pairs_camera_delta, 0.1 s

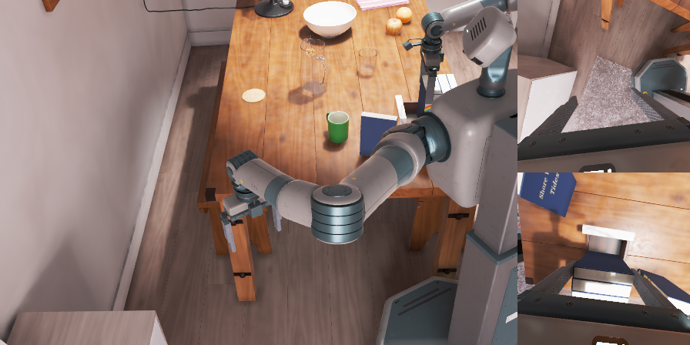R 611 -302 2104, 9 74 67, 5 -67 74, 125. L -10 173 1574, 10 72 69, 89 -38 27, 128. Base. Camera 2169, -9 -74 -67

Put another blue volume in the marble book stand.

R: position x=+1 y=+0 z=+1 rotation rx=+0.0 ry=-0.1 rz=+0.0 grip=+3 | L: position x=+0 y=+0 z=+0 | base forward=+0 left=+0 turn_left=+0.0
